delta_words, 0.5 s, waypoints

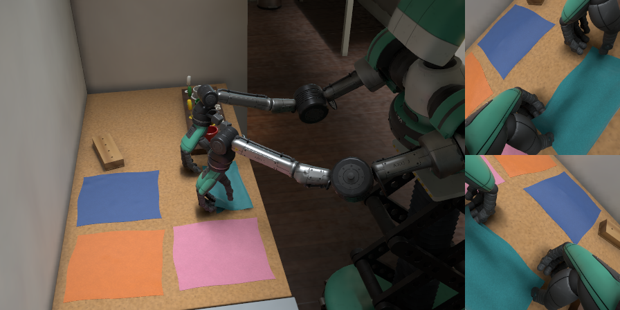R -102 937 1335, 34 94 5, -86 33 -38, 30, tips 15 24 124, 21 69 126, 4 69 125, -13 69 121, -27 71 109. L -43 933 1165, 42 91 6, 91 -41 -11, 30, tips 15 -24 125, 21 -69 125, 4 -69 125, -13 -69 122, -28 -72 109. Base. Camera 1763, -1 56 83, 100 1 0

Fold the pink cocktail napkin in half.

R left 23 up 10 near 4 tipnear 1 tipleft 6 close 1t500499500i500501500m500500500r500500501l500500500 L left 31 up 3 near 4 tipnear 1 tipleft 8 open 1t500500500i500500500m500499500r500500500l500500500 B501500500
